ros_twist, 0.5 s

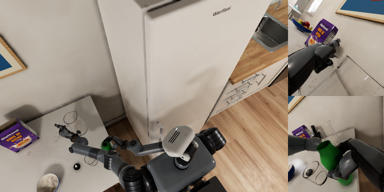R 459 290 866, 6 89 -46, 100 -6 1, 60, tips 16 10 123, 27 86 124, 6 86 124, -16 82 121. L 765 506 910, 98 -15 -13, -17 -97 -18, 0, tips 68 -94 79, 24 -38 62, 6 -44 55, -14 -42 55. Camera -70 216 2217, 49 -23 -84, -47 -88 -4

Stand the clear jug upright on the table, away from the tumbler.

right_twist: {linear: {x: 0.000, y: 0.000, z: 0.000}, angular: {x: 0.00, y: 0.00, z: 0.00}}
right_gripper: {position: 0.045}
right_thumb: {thumb_x: 0.000, thumb_y: 0.000, thumb_z: 0.000}
right_index: {index_x: 0.000, index_y: 0.000, index_z: 0.000}
right_middle: {middle_x: 0.000, middle_y: 0.000, middle_z: 0.000}
right_ring: {ring_x: 0.000, ring_y: 0.000, ring_z: 0.000}
left_twist: {linear: {x: -0.001, y: 0.000, z: 0.000}, angular: {x: -0.01, y: 0.00, z: 0.00}}
left_gripper: {position: 0.000}
left_thumb: {thumb_x: 0.000, thumb_y: 0.000, thumb_z: 0.000}
left_index: {index_x: 0.000, index_y: 0.002, index_z: 0.012}
left_middle: {middle_x: 0.000, middle_y: 0.004, middle_z: 0.014}
left_ring: {ring_x: 0.000, ring_y: 0.004, ring_z: 0.012}
